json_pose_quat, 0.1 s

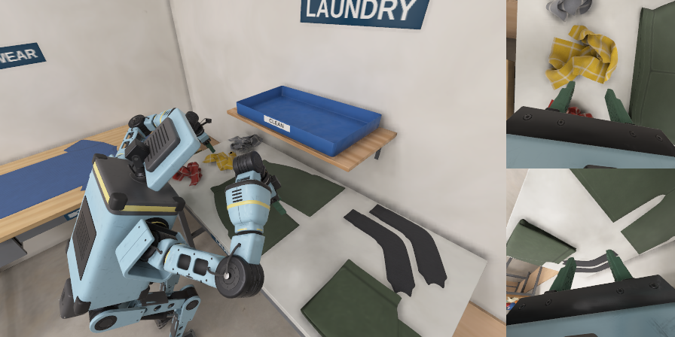R 480 -400 249, 40 -24 -88, 46 89 -3, 57. L 555 265 141, 37 -3 -93, -7 -100 1, 57. Base. Camera 65 -855 860, 46 66 -59, 80 -60 -6
{"right": {"position": [0.480, -0.400, 0.249], "rotation": [0.232, 0.226, 0.943, -0.074], "gripper": 0.057}, "left": {"position": [0.555, 0.265, 0.141], "rotation": [0.009, 0.981, -0.033, 0.190], "gripper": 0.057}, "base": [0.000, 0.000, 0.000]}

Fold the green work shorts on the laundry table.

{"right": {"position": [0.495, -0.440, 0.269], "rotation": [0.274, 0.263, 0.921, -0.085], "gripper": 0.051}, "left": {"position": [0.556, 0.261, 0.132], "rotation": [0.013, 0.974, -0.041, 0.221], "gripper": 0.051}}
